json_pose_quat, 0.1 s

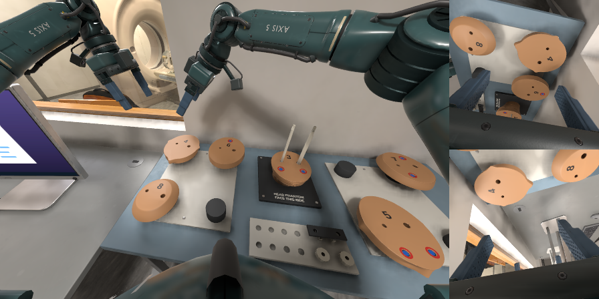R 536 105 281, 10 55 -83, -98 19 0, 95. L 562 264 284, -5 -31 -95, 98 -18 0, 95. Base. Head 0 40. Camera 114 0 458, 76 0 -64, 0 -100 0
{"right": {"position": [0.536, 0.105, 0.281], "rotation": [0.225, -0.610, 0.737, 0.186], "gripper": 0.095}, "left": {"position": [0.562, 0.264, 0.284], "rotation": [0.101, 0.758, 0.633, -0.121], "gripper": 0.095}, "base": [0.000, 0.000, 0.000], "head": [0.001, 0.701]}

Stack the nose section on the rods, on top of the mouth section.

{"right": {"position": [0.547, 0.105, 0.253]}, "left": {"position": [0.572, 0.263, 0.256]}}
